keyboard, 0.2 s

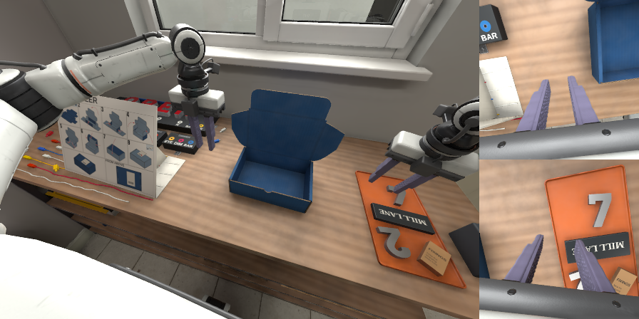R 420 386 286, 9 98 20, 82 4 -58, 53. L -106 333 395, 0 100 0, 95 0 -32, 30. Base. Camera 1275, 0 71 70, 100 0 0

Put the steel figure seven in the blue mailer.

R> d45 f4 w11 k5 e4 j3 z6
